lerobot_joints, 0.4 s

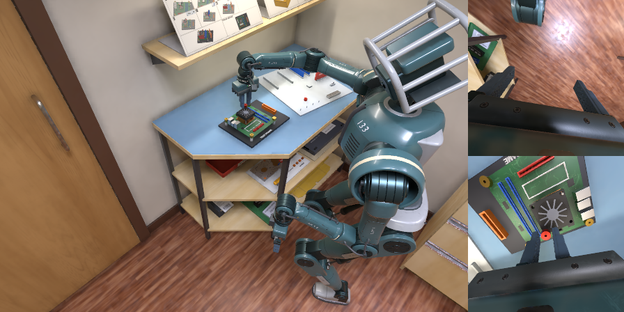R joints 86 35 -77 72 -96 99 -107, 566 -232 902, 0 0 -100, 61 80 0, 24. L joints -11 -2 1 126 -2 -115 -2, 290 229 670, 0 0 -100, 0 100 0, 110. Torso joints 303. Base. Camera 274 792 1697, 22 -65 -73, -95 -31 -2
{"right_j1.pos": 86.4, "right_j2.pos": 35.0, "right_j3.pos": -77.5, "right_j4.pos": 71.9, "right_j5.pos": -96.1, "right_j6.pos": 99.2, "right_j7.pos": -106.6, "right_grip.pos": 21, "left_j1.pos": -11.2, "left_j2.pos": -1.7, "left_j3.pos": 0.9, "left_j4.pos": 126.0, "left_j5.pos": -1.6, "left_j6.pos": -114.8, "left_j7.pos": -1.9, "left_grip.pos": 100, "t1.pos": 303.0, "forward.pos": 0.0, "left.pos": 0.0, "turn_left.pos": 0.0}

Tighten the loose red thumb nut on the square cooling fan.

{"right_j1.pos": 86.9, "right_j2.pos": 35.2, "right_j3.pos": -78.5, "right_j4.pos": 71.9, "right_j5.pos": -95.3, "right_j6.pos": 98.4, "right_j7.pos": -155.4, "right_grip.pos": 21, "left_j1.pos": -11.2, "left_j2.pos": -1.7, "left_j3.pos": 0.9, "left_j4.pos": 126.0, "left_j5.pos": -1.6, "left_j6.pos": -114.8, "left_j7.pos": -1.9, "left_grip.pos": 100, "t1.pos": 303.0, "forward.pos": 0.0, "left.pos": 0.0, "turn_left.pos": 0.0}
